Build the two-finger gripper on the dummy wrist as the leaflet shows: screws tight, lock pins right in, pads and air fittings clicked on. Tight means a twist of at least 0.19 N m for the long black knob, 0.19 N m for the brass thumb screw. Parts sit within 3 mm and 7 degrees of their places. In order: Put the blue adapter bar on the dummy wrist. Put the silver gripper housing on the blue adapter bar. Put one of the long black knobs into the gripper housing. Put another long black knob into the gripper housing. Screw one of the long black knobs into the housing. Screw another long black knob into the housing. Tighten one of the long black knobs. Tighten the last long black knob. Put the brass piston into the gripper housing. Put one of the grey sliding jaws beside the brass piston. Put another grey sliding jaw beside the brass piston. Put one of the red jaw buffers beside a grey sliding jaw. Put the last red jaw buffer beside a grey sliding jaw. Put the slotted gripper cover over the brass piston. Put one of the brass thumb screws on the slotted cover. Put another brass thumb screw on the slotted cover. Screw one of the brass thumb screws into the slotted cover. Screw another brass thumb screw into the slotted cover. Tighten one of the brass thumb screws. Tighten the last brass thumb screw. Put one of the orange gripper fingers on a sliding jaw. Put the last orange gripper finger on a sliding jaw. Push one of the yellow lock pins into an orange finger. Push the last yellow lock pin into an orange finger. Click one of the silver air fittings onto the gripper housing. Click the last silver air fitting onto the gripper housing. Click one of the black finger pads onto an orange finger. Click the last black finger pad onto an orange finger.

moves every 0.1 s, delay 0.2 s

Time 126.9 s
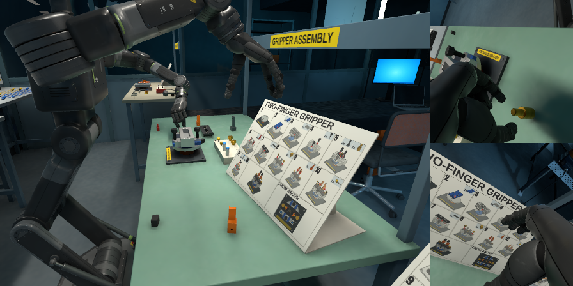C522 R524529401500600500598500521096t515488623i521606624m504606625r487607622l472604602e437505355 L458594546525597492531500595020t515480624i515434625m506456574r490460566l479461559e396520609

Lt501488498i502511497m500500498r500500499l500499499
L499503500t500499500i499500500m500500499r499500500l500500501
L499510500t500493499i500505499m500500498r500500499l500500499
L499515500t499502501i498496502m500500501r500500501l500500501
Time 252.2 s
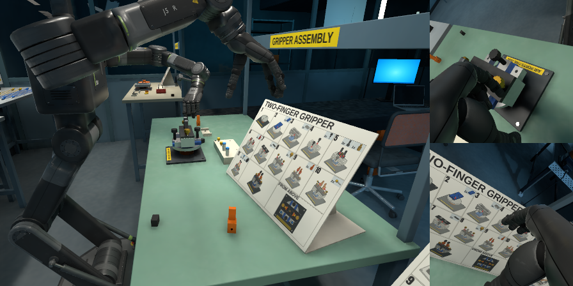C522 R525530401500600500598500521096t515488623i521606624m504606625r487607622l472604602e439506355 L474578524500600500531500595037t515493625i516425625m507456574r490460566l479461560e426512591

L491499491i498488500
L487500493i499486500
L484500496i500486500
L485499501i501492499e495497505
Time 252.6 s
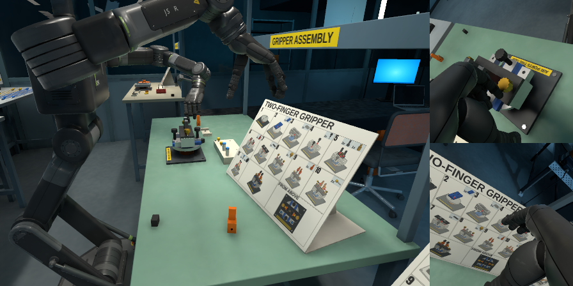C522 R525530401500600500598500521096t515488623i521606624m504606625r487607622l472604602e439506355 L474578520501600500530500595038t515493625i513423625m507456574r490460566l479461560e426512590

L488499506i502497500e495496505
L493499509i502501500
L496500510i502502501
L500499511i501504501
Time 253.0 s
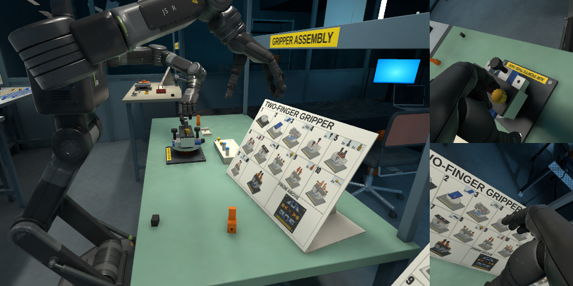C522 R525529401500600500598500521096t515488623i521606624m504606625r487607622l472604602e439506355 L469578520501600500531500595046t515493625i513408625m507456574r490460566l479461560e424511592

L502499511i501506501
L505499510i500509501
L508500508i499512501
L512500504i498513500
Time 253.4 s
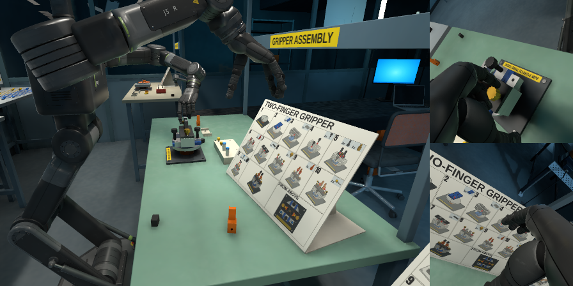C522 R525530401500600500598500521096t515488623i521606624m504606625r487607622l472604602e439506355 L468578523500600500531500595047t515493625i516404625m507456574r490460566l479461560e422511594

L514500501i498514500
L515500496i495512499
L514500492i494509499
L509500488i494501500
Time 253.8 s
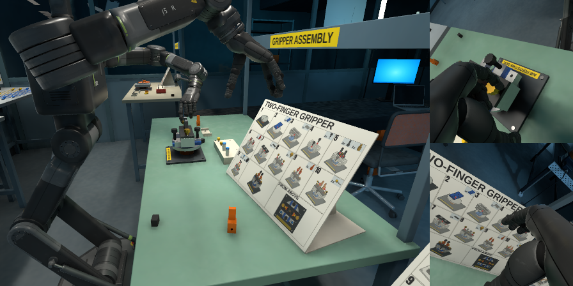C522 R524529401500600500598500521096t515488623i521606624m504606625r487607622l472604602e439506355 L469578525499600500533500594043t515493625i521413625m507456574r490460566l479461560e423512593

L502500487i496495500
L496499488i497491501
L491499491i498489501
L487499493i499487500e500496500
